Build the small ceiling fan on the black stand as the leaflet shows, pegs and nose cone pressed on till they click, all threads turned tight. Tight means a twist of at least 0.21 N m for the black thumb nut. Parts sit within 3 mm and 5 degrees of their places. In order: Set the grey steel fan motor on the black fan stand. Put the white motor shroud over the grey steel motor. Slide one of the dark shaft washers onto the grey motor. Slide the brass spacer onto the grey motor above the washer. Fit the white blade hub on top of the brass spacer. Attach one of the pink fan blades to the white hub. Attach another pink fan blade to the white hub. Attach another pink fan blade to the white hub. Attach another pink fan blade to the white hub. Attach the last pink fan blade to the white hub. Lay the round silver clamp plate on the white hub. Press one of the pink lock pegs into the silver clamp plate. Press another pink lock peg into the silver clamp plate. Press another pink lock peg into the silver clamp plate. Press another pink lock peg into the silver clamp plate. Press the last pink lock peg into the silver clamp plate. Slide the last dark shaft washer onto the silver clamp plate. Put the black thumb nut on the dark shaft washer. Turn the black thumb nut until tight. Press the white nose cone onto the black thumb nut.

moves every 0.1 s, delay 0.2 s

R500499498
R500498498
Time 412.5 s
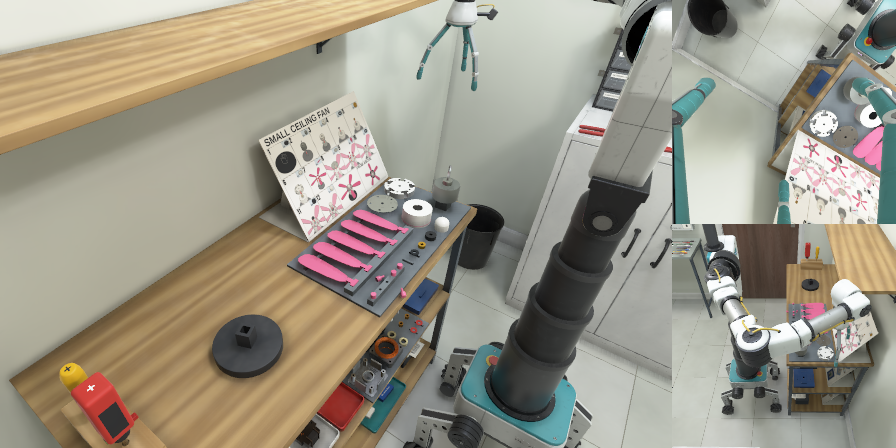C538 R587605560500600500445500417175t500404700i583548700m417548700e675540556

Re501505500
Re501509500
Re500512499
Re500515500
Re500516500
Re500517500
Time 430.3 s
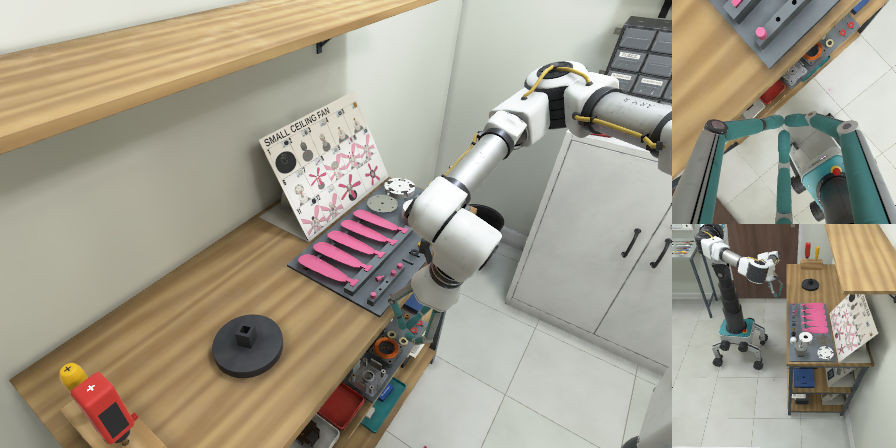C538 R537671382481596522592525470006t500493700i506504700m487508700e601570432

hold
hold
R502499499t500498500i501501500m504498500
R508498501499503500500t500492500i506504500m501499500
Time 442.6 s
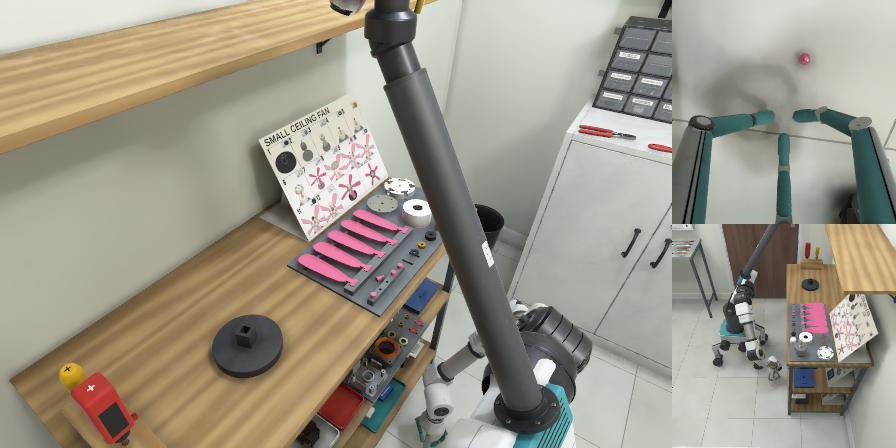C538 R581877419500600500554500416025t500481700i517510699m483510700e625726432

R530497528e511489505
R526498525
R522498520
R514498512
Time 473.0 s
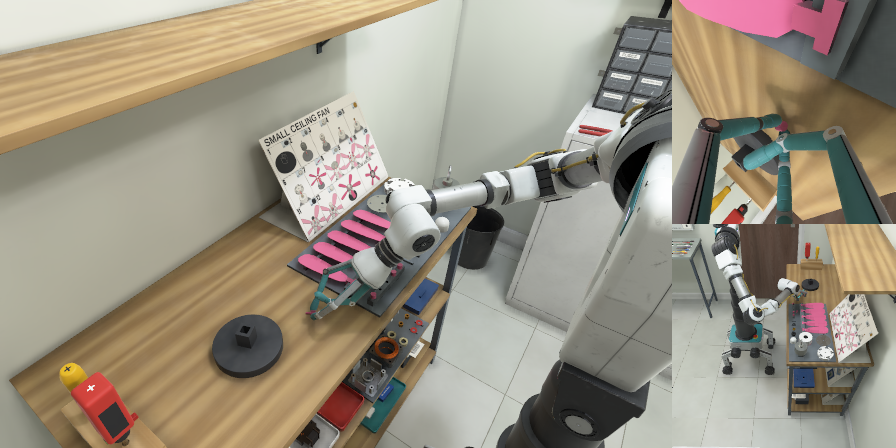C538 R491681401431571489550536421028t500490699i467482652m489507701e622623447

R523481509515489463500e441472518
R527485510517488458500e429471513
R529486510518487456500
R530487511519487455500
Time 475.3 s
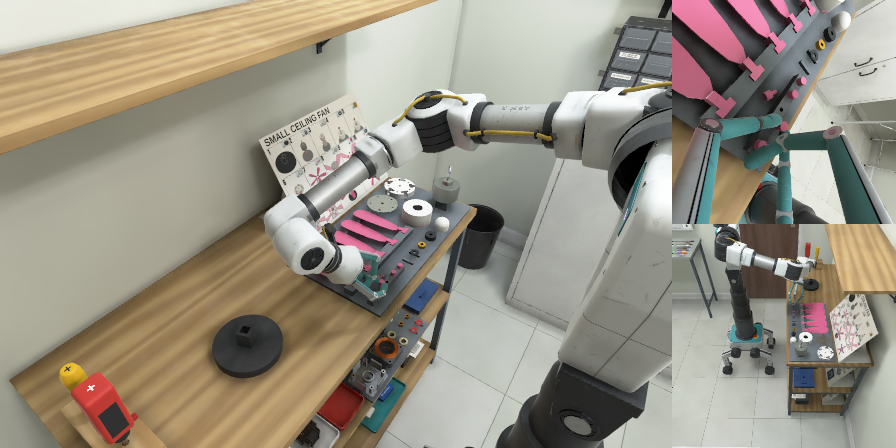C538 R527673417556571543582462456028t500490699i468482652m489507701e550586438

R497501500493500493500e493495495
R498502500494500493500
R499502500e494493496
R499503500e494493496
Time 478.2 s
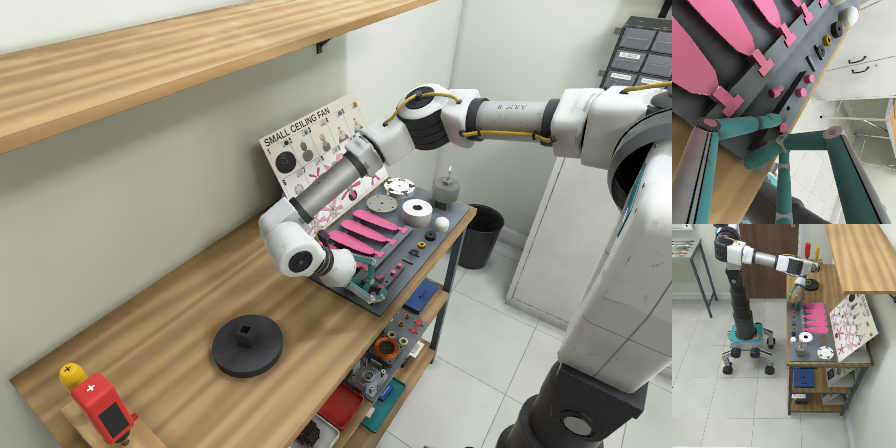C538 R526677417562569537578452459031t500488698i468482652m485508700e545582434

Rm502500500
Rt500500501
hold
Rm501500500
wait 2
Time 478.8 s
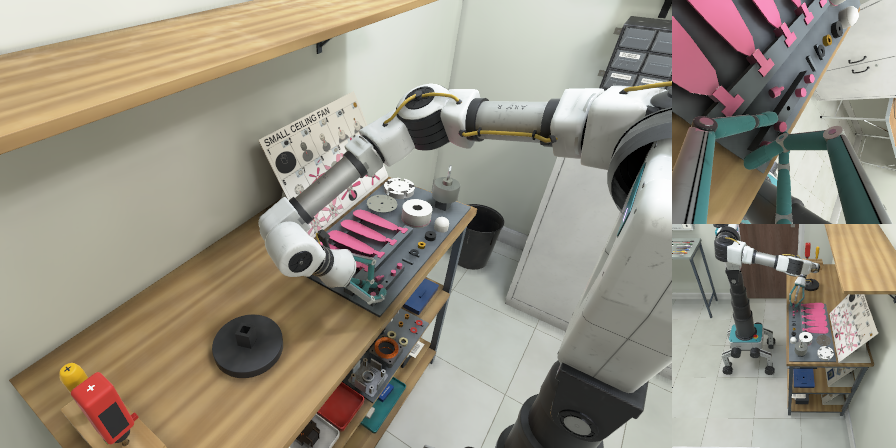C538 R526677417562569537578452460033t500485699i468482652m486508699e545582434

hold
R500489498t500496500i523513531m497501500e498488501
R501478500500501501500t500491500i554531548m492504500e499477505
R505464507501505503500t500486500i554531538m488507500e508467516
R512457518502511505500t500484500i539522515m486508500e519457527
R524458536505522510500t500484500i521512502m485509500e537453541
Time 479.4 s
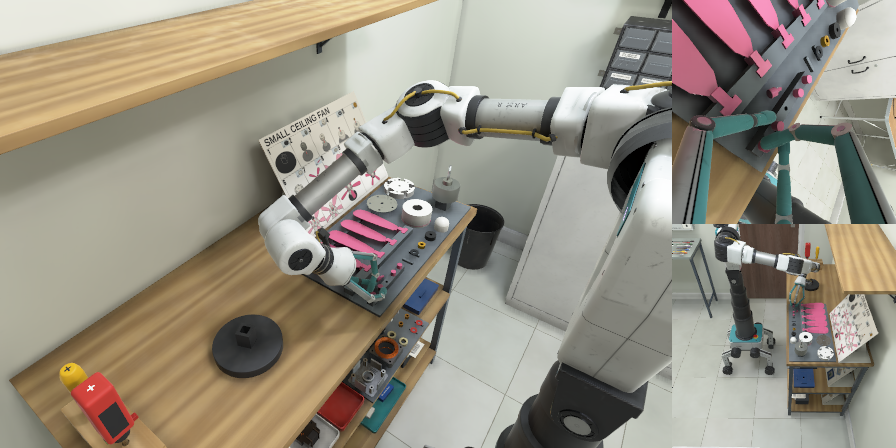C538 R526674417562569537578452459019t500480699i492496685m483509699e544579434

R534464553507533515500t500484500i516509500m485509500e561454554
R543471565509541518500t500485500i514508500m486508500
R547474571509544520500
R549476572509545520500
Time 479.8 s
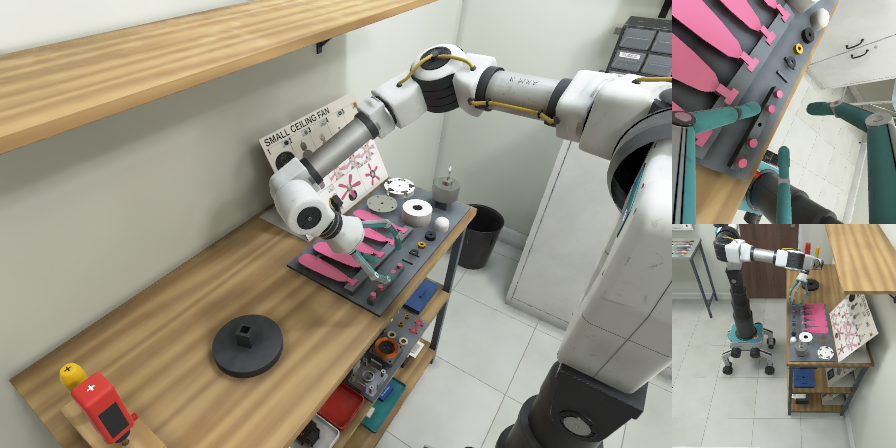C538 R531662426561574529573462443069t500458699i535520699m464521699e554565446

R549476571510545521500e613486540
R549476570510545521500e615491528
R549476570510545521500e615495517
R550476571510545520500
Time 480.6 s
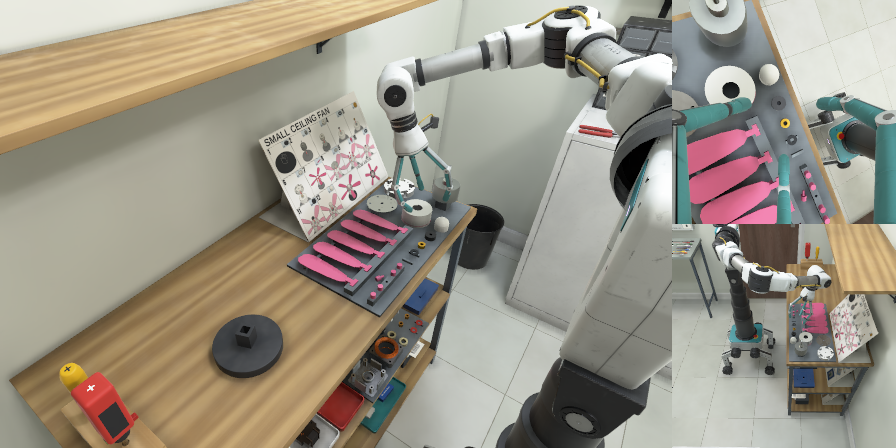C538 R561648473528596496491498400089t500449699i544525699m456525699e630555467

R547490562510539518500
R539510553507529513500
R530529541505518508500
R520538529
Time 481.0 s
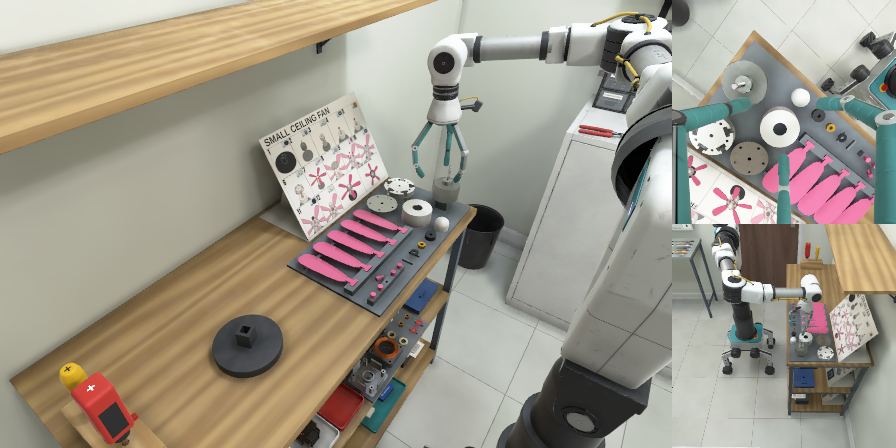C538 R573644492507600497452501412089t500449699i544525699m456525699e650558462

R513535519
R508523510
hold
hold
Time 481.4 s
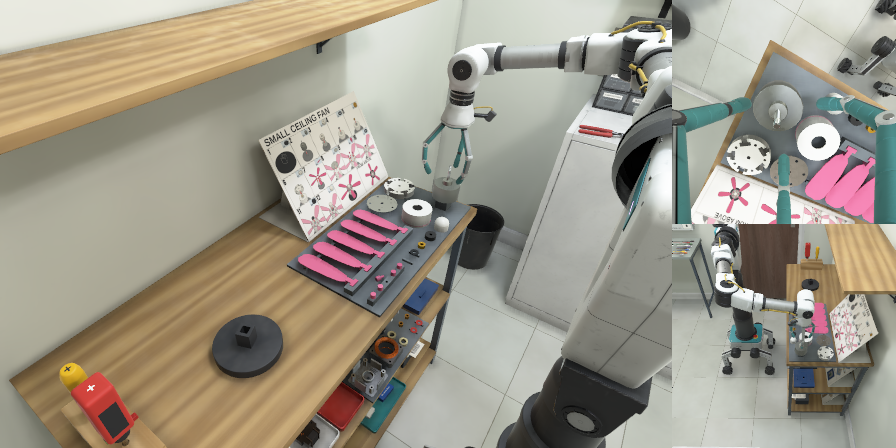C538 R580654504500600500439500421089t500449699i544525699m456525699e655561460

hold
hold
hold
hold
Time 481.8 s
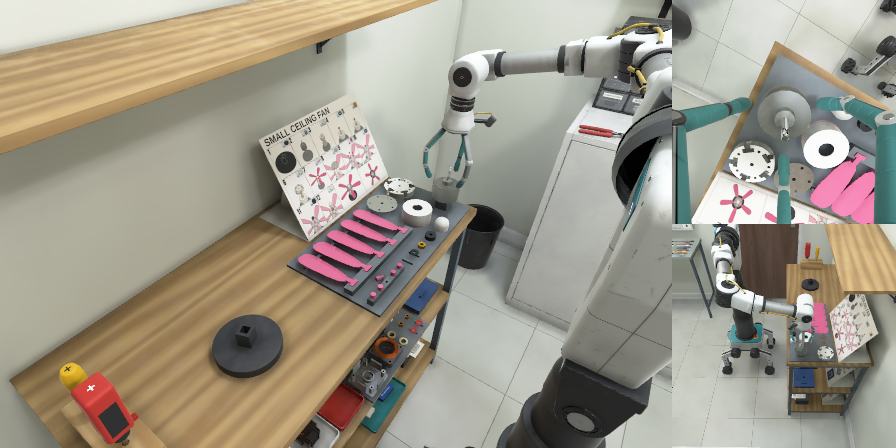C538 R581657506500600500439500421089t500449699i544525699m456525699e655561460

R500498498
R500498497
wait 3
R500503498
R500508498
R501516498
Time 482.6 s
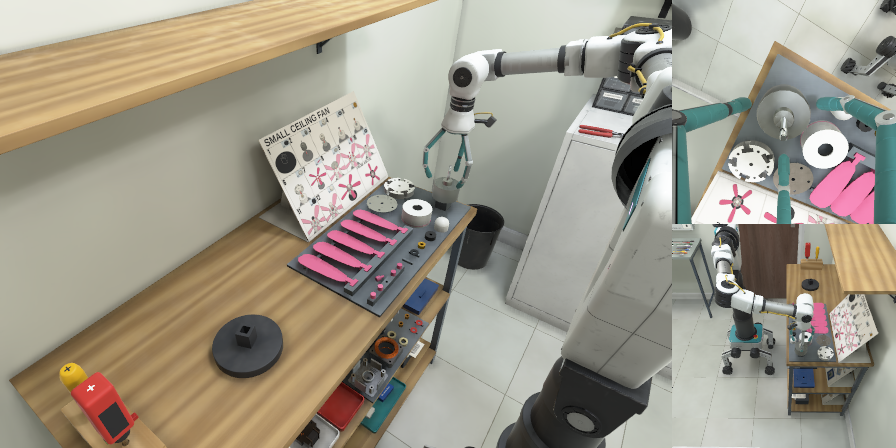C538 R581657505500600500439500421089t500449699i544525699m456525699e655561460

R501521499
R501521499
R501518498
R501511498
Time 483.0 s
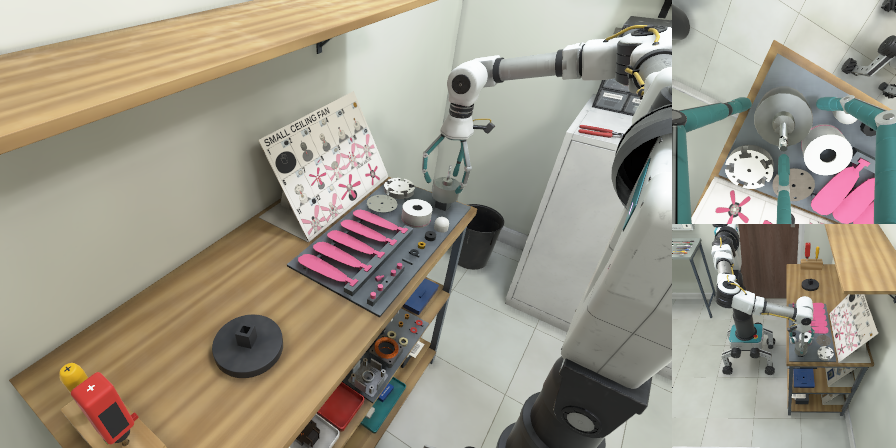C538 R581662505500600500439500421089t500449699i544525699m456525699e655562461

hold
hold
hold
hold
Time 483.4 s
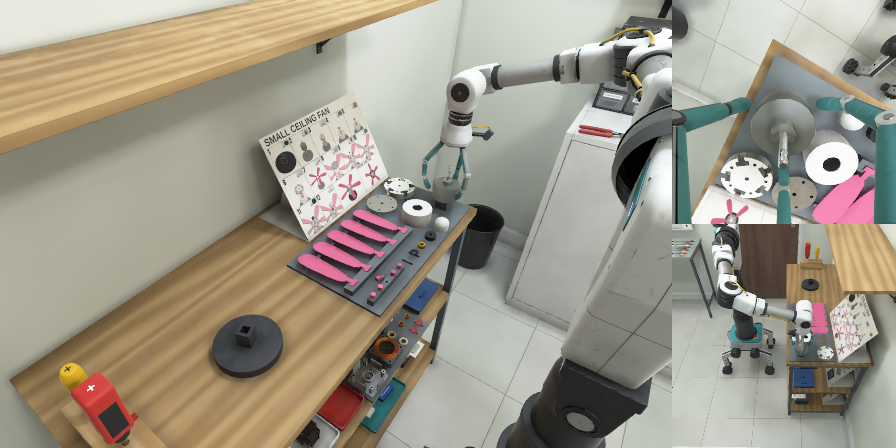C538 R582667505500600500439500421089t500449699i544525699m456525699e654563461

Rt500505500i496498500m504498500
hold
Rt500505500i496497500m504498500
Rt500505500i496497500m504497500
Rt500505500i496498500m504497500
Rt500505500i495498500m504498500
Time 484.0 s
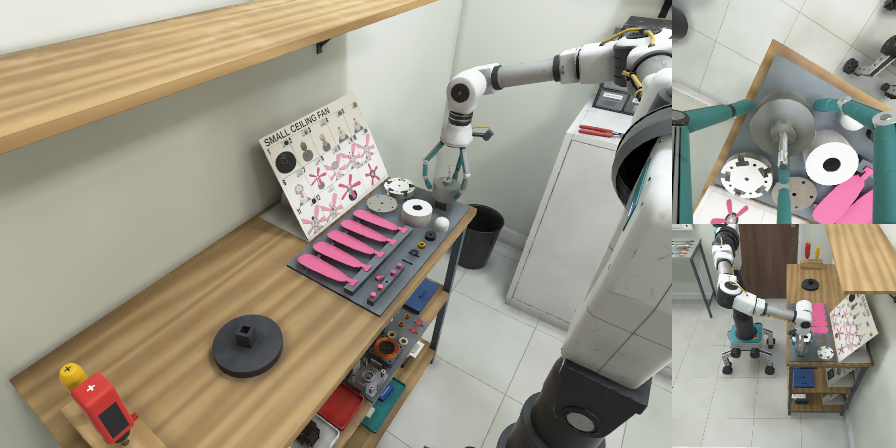C538 R582667505500600500439500421080t500454699i540523699m459524699e654563461

Rt500499500i496498500m501500500
Rt500504499i495497499m506497499
Rt500516497i481489496m520488496
Rt500527494i469482491m532481491
Rt500529493i464479489m536479489
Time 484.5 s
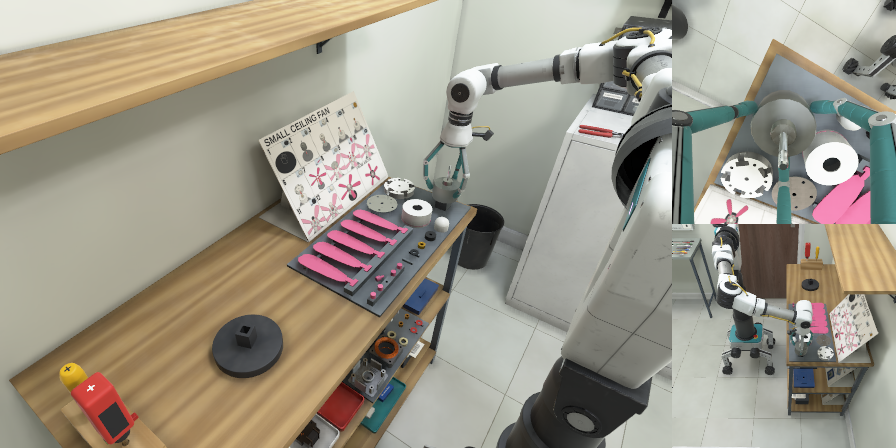C538 R581667505500600500439500421072t500458699i536521699m463522699e654563461

Rt500528494
hold
hold
R499487498m535478489
R499475498
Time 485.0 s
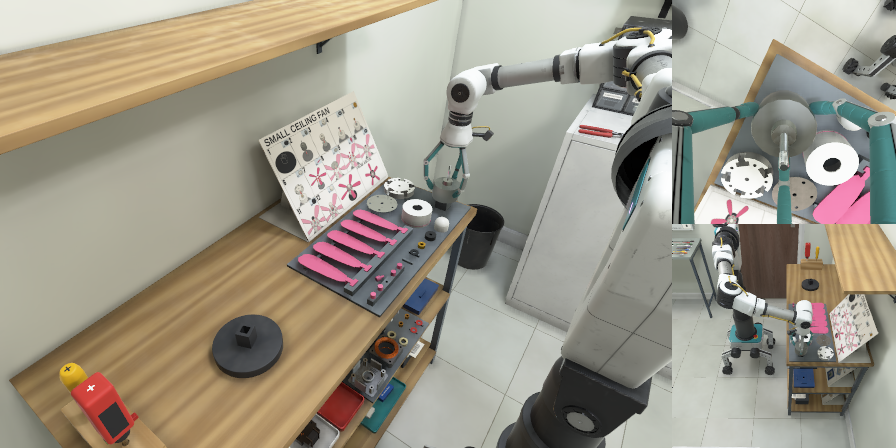C538 R582667505500600500439500421069t500460698i535520699m464521699e654563461

R499454498
R498439496
R488438486
R475450473500498500500
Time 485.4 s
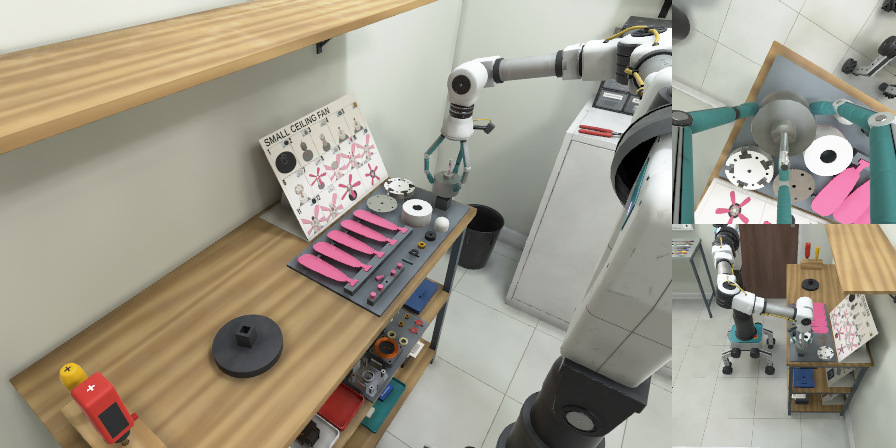C538 R581659506500600500439500421069t500460698i535521699m464521699e655562461

R459469458500497500500
R447484448500496500500e473494512
R440494441500495500500e466493515
R438499439500495500500e458493516
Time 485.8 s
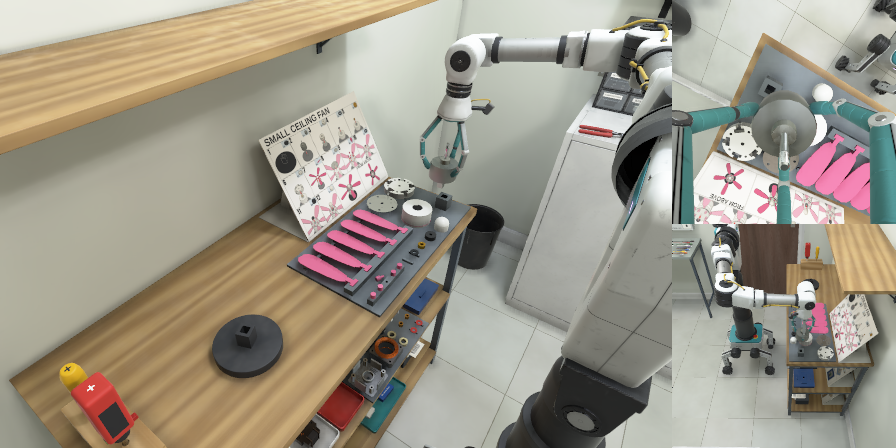C538 R571645495500600501441500420069t500460698i535521699m464521699e653559461

R438500438500495500500e454494515
R438501437499495500500e450495514
R439501437499495500500e445494511
R438501437499495500500
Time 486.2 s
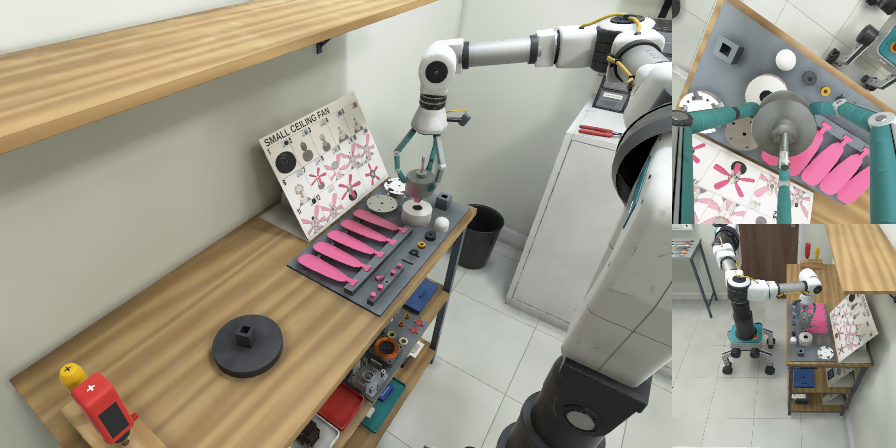C538 R554646479500600501445501417069t500460698i535521699m464521699e643558465

R438500438500495501500
R438500437500495501500
R439500437500495501500
R438500437500495500500e427498496
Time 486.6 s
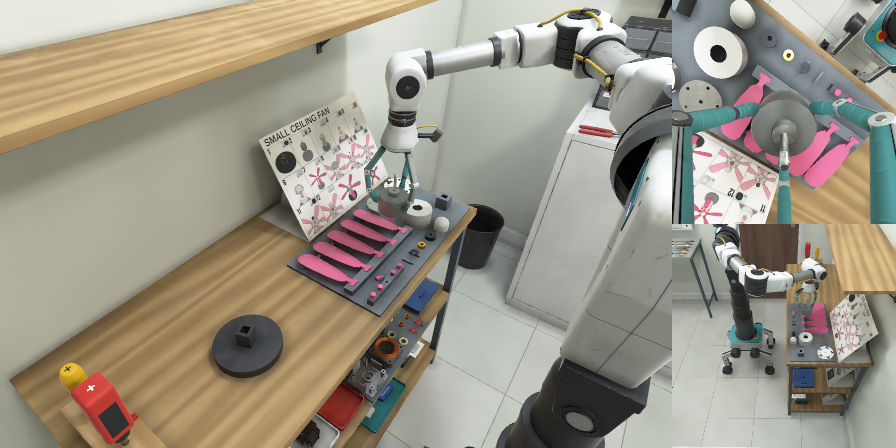C538 R534647459500600500449500414069t500460698i535521699m464521699e623556468

R438500438500495500500e425498491
R438500437500495500500e427501486
R438500438500495501500e427504481
R438500438500495501500e428503476
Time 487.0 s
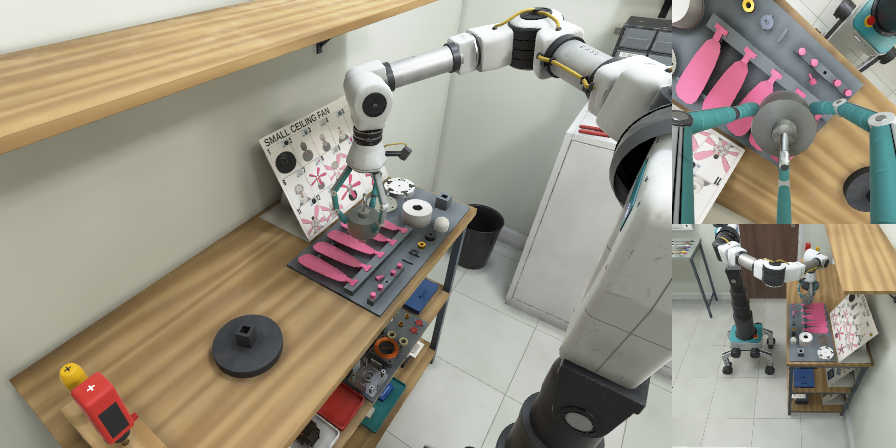C538 R515648439501600501454501411069t500460698i535521699m464521699e599555467

R438500438500495501500e429505471
R438500437500495501500e430505466
R439501437500495501500e432507461
R439501437500495501500e434508456
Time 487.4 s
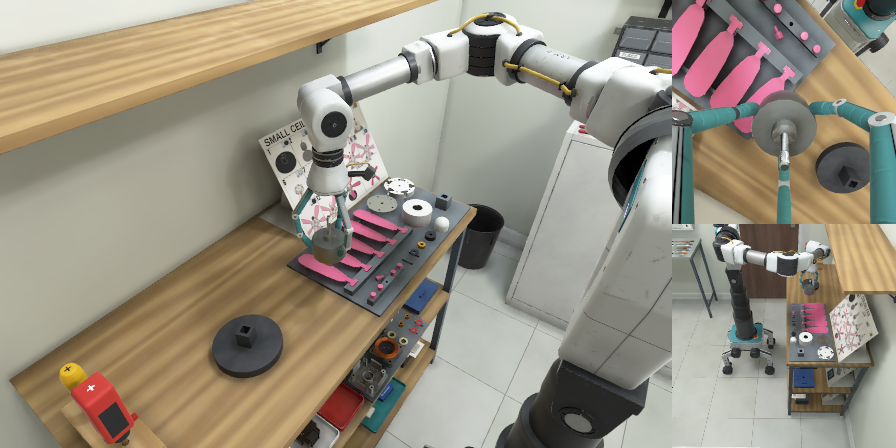C538 R493649418500600501460501409069t500460698i535521699m464521699e569556456

R439500438500494501500e438509452
R439500438500494501500e439510446
R440499440500495501500e444510443
R444498443500496501500e450510442
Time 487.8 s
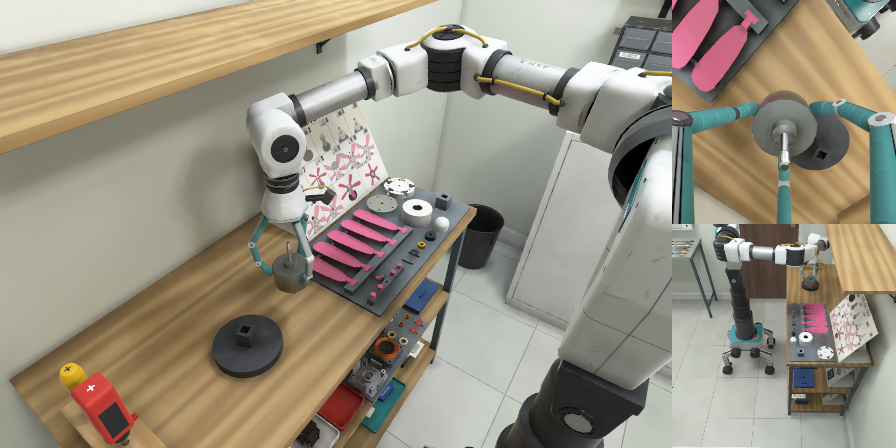C538 R476650400501600501464501407069t500460698i535521699m464521699e553558445

R456500454500497501500e462509451
R470501467500497501500e474509464
R484501481e487505480
Re494503491
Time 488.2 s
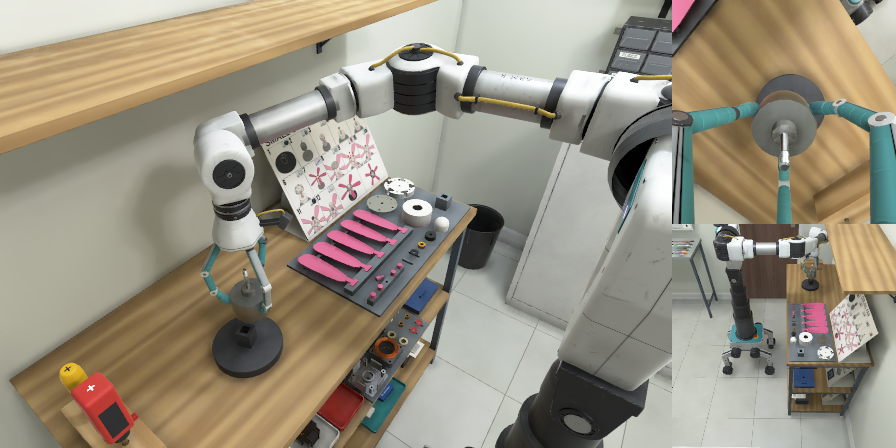C538 R459651383501600500469501405069t500460698i535521699m464521699e537561427

R498498497
hold
hold
hold
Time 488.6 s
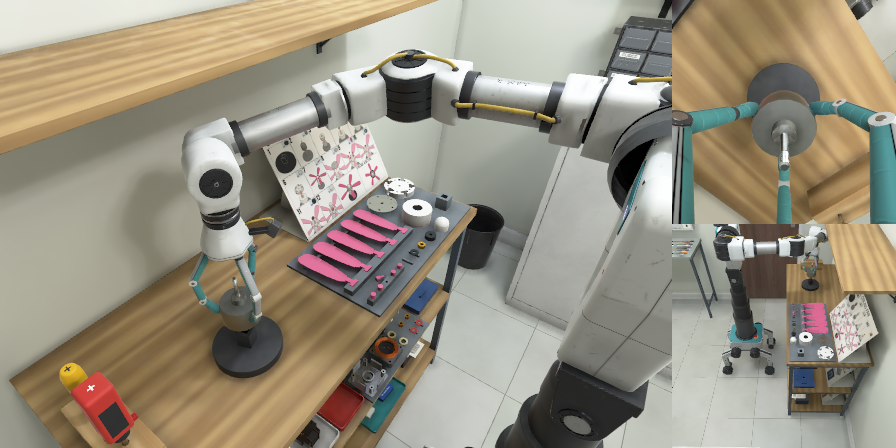C538 R456652380500600500470500405069t500460698i535521699m464521699e533563422

hold
hold
Rm535477489
R501497499
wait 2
R501498499
R501501499
R500502499500501500500
R500503498
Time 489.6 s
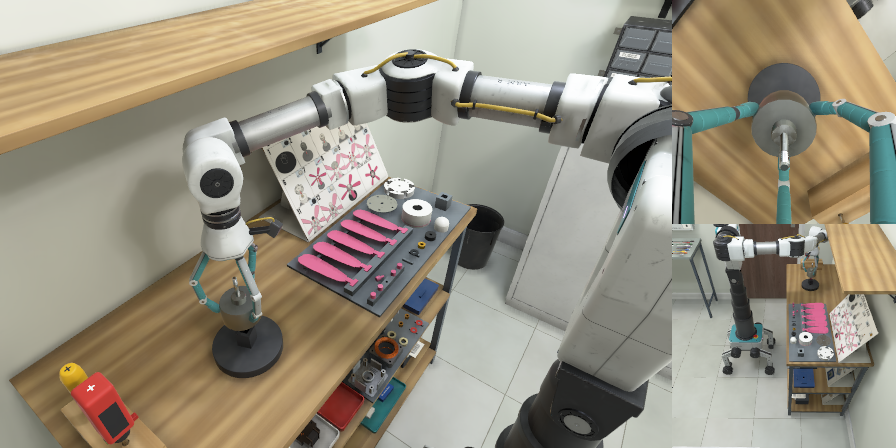C538 R456652380500600500470500405069t500460698i535521699m464521699e534563422

R500502498
R501502498
R501502498
R501502499
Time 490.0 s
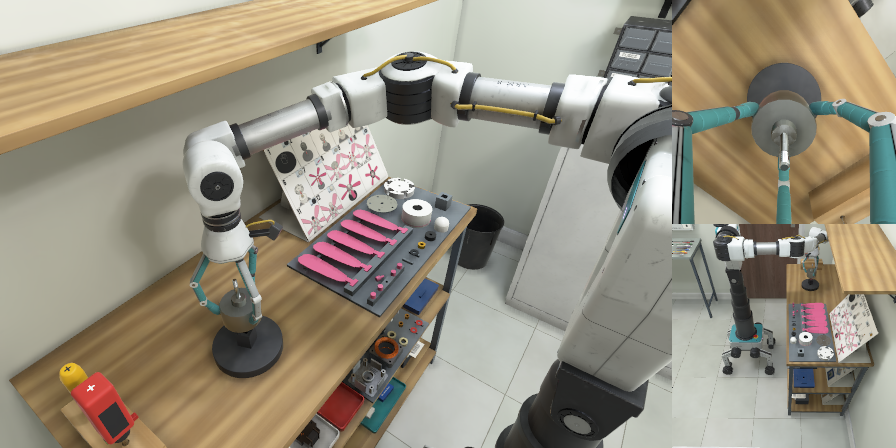C538 R456654380500600500469500405069t500460698i535521699m464521699e533564422

R500502499
R500503499
R501504498
R501505498
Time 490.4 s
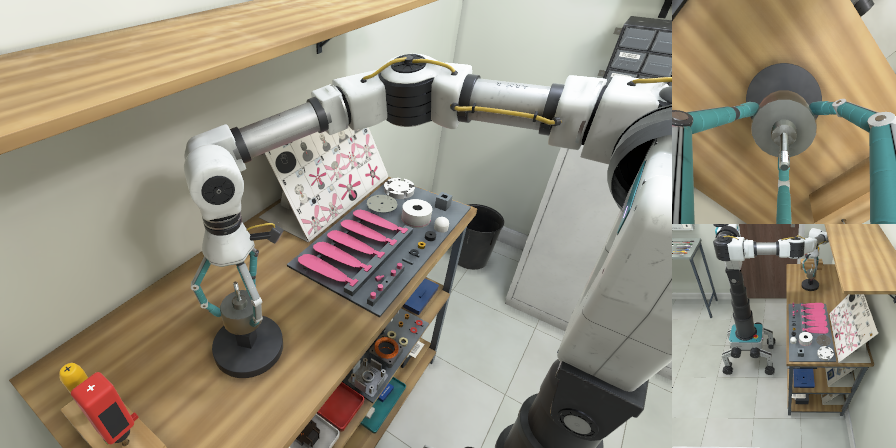C538 R456655380500600500469500405069t500460698i535521699m464521699e533564422

R501505498
R501505499
R501504499
R501504499
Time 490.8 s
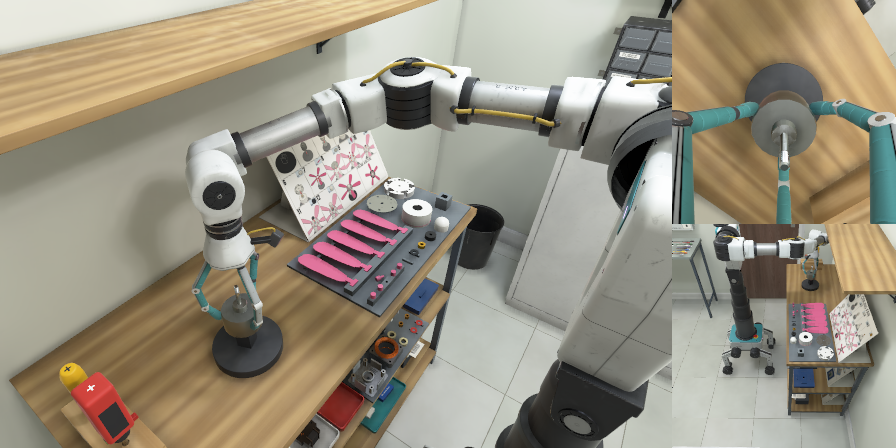C538 R456658380500600500469500405069t500460698i535521699m464521699e533566421

R500505499
R500505499
R500505498
R501505498
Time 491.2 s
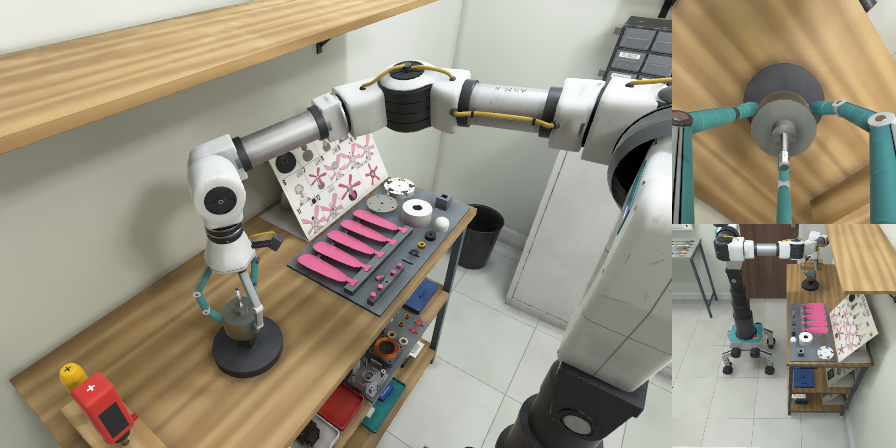C538 R456660380500600500469500405069t500460698i535521699m464521699e533567421

R501503498
hold
Rt500527495i466478489
hold
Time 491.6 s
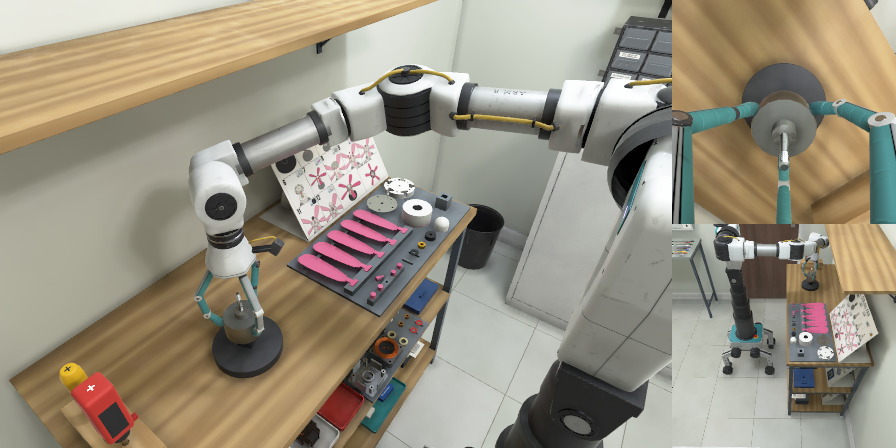C538 R456663380500600500469500405069t500460698i535521699m464521699e533569421

hold
R501499499500499500500t500518497i477486494m523485494
Rt500504499i494497499m505497499
Rt500499500i500501500m499500500
R500498499500500500500t500499500i501501500m499501500
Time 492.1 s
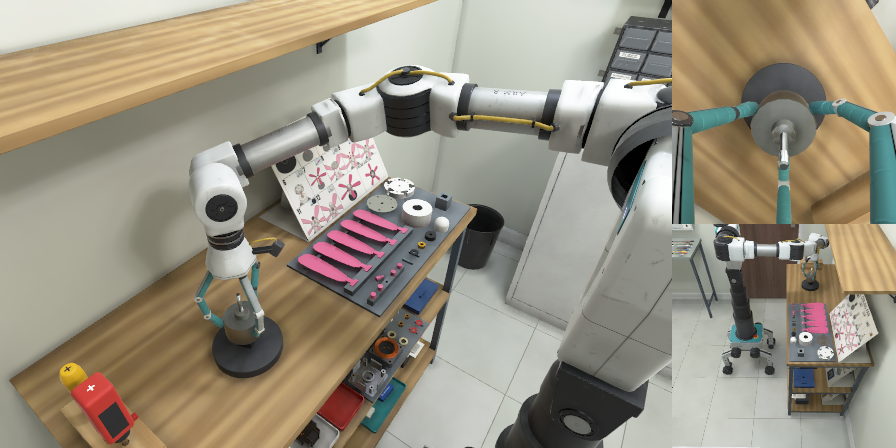C538 R456663380500600500470500405069t500459699i535520699m463521699e533569421

Rt500499500i502501500m499501500
Rt500498500m499501500
Rt500493500i506503500m495503500
R501497498t500489500i510505500m491505500
R501490499t500491500
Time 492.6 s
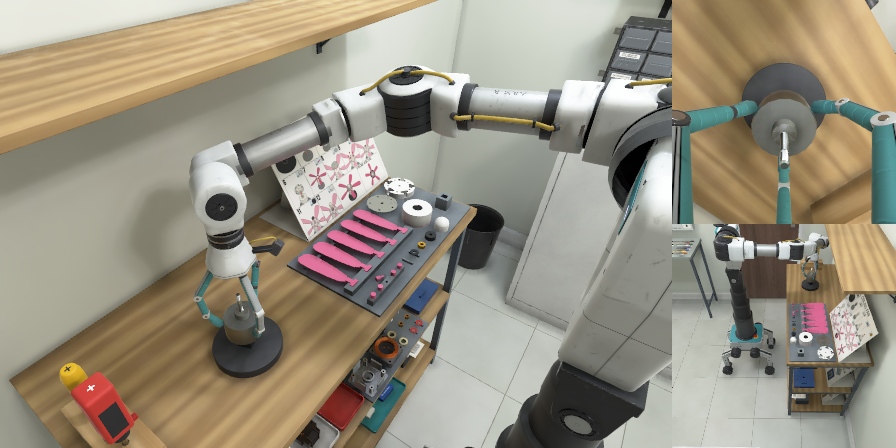C538 R456663380500600500470500405076t500456699i538522699m461522699e533569421

R501478499t500495501
R500461499
R502447500
R511445509500502500500
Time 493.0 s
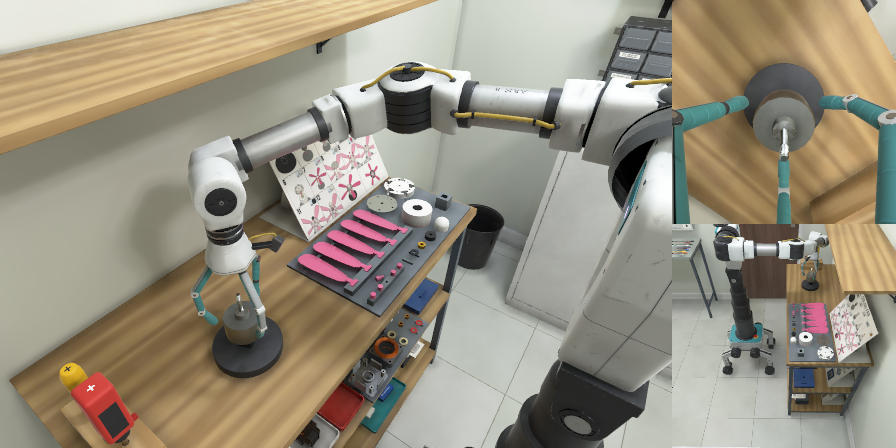C538 R456659381500600500470500405096t500445699i547527699m453527699e533567421

R522452520500503500500
R536469535500504500500
R547485547500505500500
R554498554500505499500
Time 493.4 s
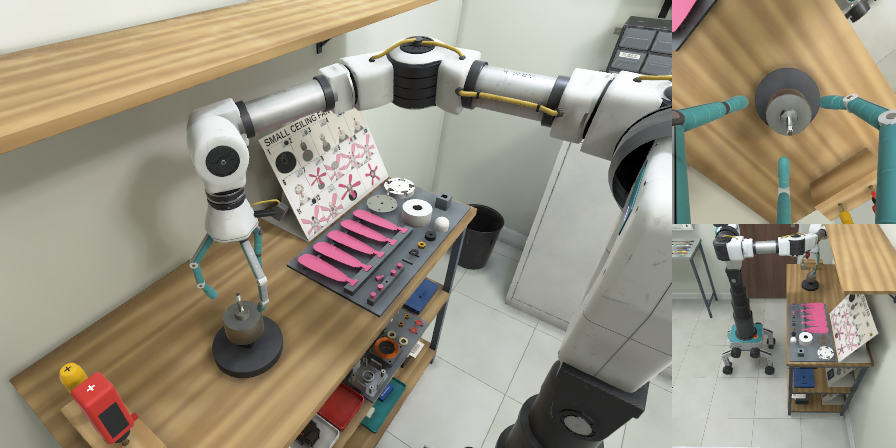C538 R459643384499600500468500405097t500445700i547527699m452527699e536558426

R557504557500506499500
R558508557500506499500
R557510557500506499500e560500544
R557510556500505499500e563500540
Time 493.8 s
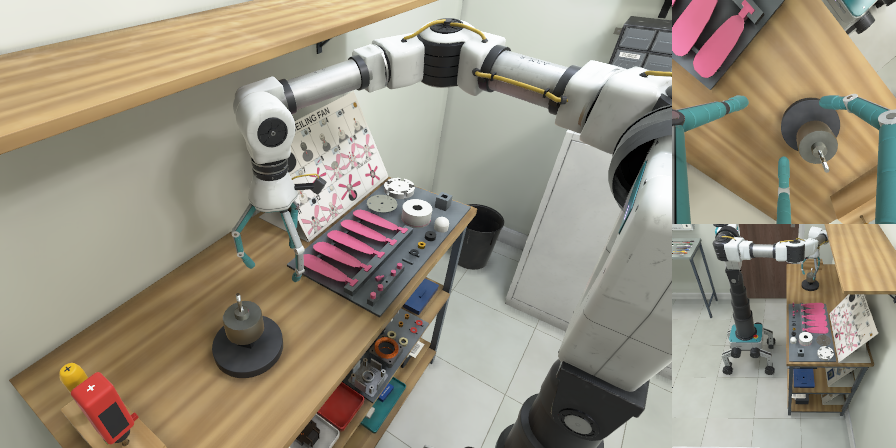C538 R478642404499600500462500408097t500445700i547527699m452527699e555555447

R557510556500505499500e565501536
R558511556500506499500e567502532
R558511557500506499500
R558511557500506499500
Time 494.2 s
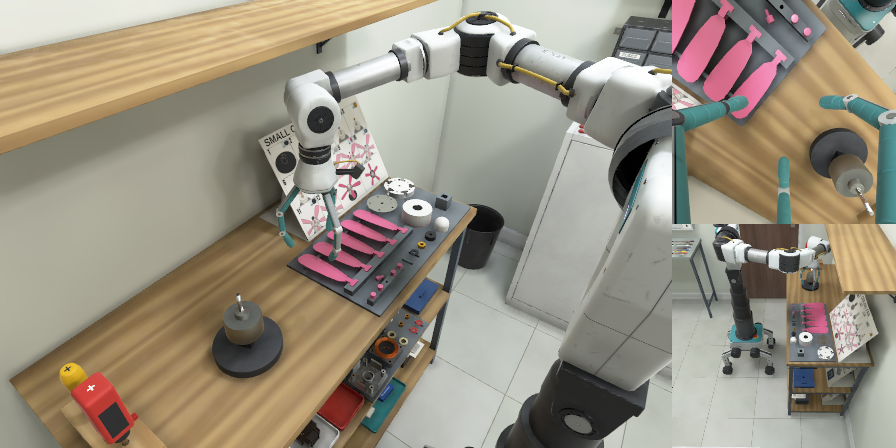C538 R495646423499600500456499410097t500445700i547527699m452527699e575555459

R558511557500506499500
R557511557501506500500
R557510557501506500500
R557510556501506500500
